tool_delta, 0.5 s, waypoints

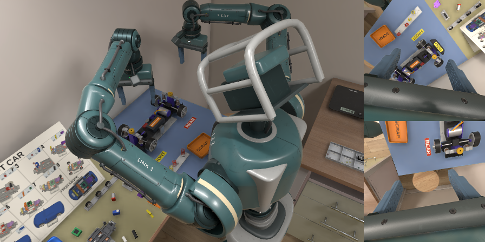R 19 592 934, 1 100 0, -87 1 49, 85. L -164 555 669, 0 100 0, -100 0 -4, 85. Base. Camera 938, -3 70 71, 100 4 0

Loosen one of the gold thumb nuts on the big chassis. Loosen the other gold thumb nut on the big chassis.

R494562579499500624500 L453535591499500577500
